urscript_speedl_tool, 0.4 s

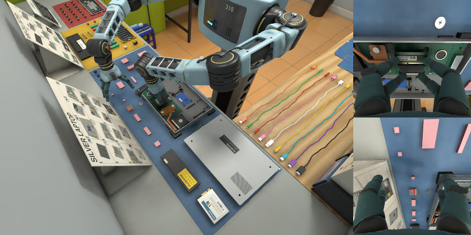R -292 684 601, 11 98 -14, 81 0 59, 112, tips 19 -66 131, 19 66 131, -19 66 131, -19 -66 131. L -96 702 576, 13 99 11, -60 -1 80, 46, tips 18 29 131, 19 -34 131, -19 -19 129, -19 20 129. Base. Camera 750, -2 84 55, 100 2 0

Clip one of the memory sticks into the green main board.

speedl(in_tool([0.000, 0.000, 0.000, 0.00, 0.00, 0.00]), a=5) # right
rq_move(0) # right
set_thumb([0.000, 0.000, 0.000]) # right
set_index([0.000, 0.000, 0.000]) # right
set_middle([0.000, 0.000, 0.000]) # right
set_ring([0.000, 0.000, 0.000]) # right
speedl(in_tool([0.006, 0.003, 0.018, 0.01, 0.00, 0.00]), a=5) # left
rq_move(183) # left
set_thumb([0.000, 0.000, 0.000]) # left
set_index([0.000, 0.000, 0.000]) # left
set_middle([0.000, 0.000, 0.000]) # left
set_ring([0.000, 0.000, 0.000]) # left
set_base([0.000, 0.000, 0.000])
